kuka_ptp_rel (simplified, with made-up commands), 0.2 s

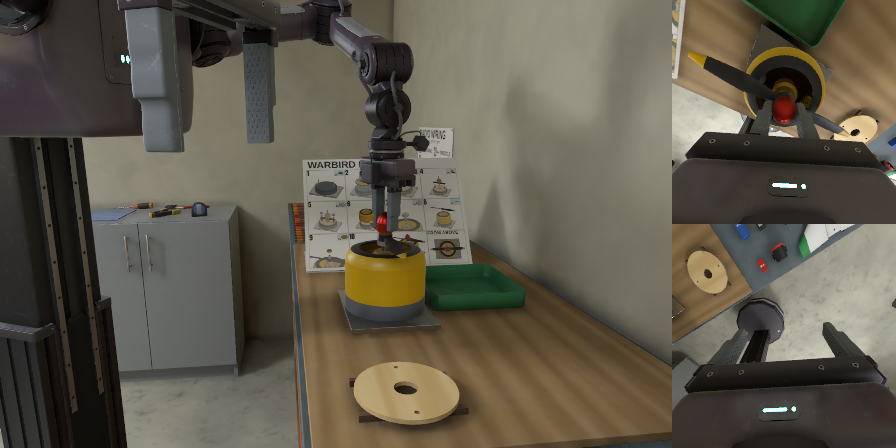R joints -22 134 26 119 -65 33 145, 420 -292 370, 0 0 -100, 0 -100 0, 110. L joints 111 55 -130 113 -65 3 -167, 423 268 189, 0 1 -100, 74 -67 -1, 32. Torso joints 898. Base. Camera 592 -578 374, -29 93 -21, 95 30 -1

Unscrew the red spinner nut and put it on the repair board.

L: PTP_REL {A1 -2.43, A2 1.13, A3 3.47, A4 -0.36, A5 -2.09, A6 -0.57, A7 23.59}
L: GRIP(20.4)
